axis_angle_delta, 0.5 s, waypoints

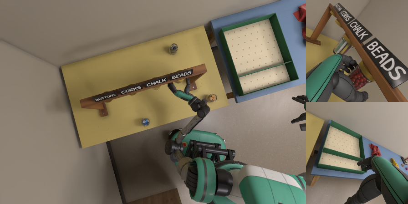R 445 -220 352, 0 0 -100, 100 0 0, 96, tips 15 -12 123, 21 106 124, 4 106 125, -13 107 122, -28 104 102. L 541 359 284, 95 24 -18, 24 -97 -1, 67, tips 16 -6 125, 22 -88 126, 4 -88 126, -12 -88 122, -27 -88 109. Base. Camera 327 463 1247, 7 2 -100, 14 -99 -1

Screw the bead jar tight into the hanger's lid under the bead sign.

right position: 0.0 0.0 0.0; rotation: 0.32 -0.86 0.40 0.1
left position: -0.1 0.0 0.0; rotation: -0.01 0.00 -1.00 36.5; gripper: 6.8; thumb: 0.0 0.0 0.0; index: 0.0 0.0 0.0; middle: 0.0 0.0 0.0; ring: 0.0 -0.1 0.0; little: 0.0 -0.2 0.0
base: 0.0 0.0 -0.1
